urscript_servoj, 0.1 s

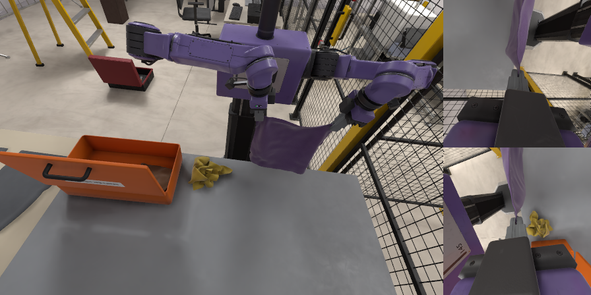R joints 119 27 86 112 -23 -96 22, 331 13 1189, -16 18 -97, 99 0 -17, 2. L joints 123 79 81 126 -10 -130 10, 333 266 1190, -16 -17 -97, -99 0 16, 2. Torso joints 836. Base. Camera 858 -63 1657, -62 -5 -78, -14 99 4
servoj([2.0716, 0.4766, 1.4954, 1.9461, -0.3969, -1.6804, 0.3867]) # right
rq_move(250) # right
servoj([2.1468, 1.3741, 1.4092, 2.1907, -0.1688, -2.2683, 0.1724]) # left
rq_move(250) # left
set_torso([0.836])
set_base([0.000, 0.000, 0.0000])

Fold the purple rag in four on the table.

servoj([2.0732, 0.4768, 1.4961, 1.9475, -0.3934, -1.6805, 0.3892]) # right
rq_move(255) # right
servoj([2.1494, 1.3759, 1.4089, 2.1932, -0.1632, -2.2719, 0.1777]) # left
rq_move(254) # left
set_base([0.000, 0.000, -0.0006])
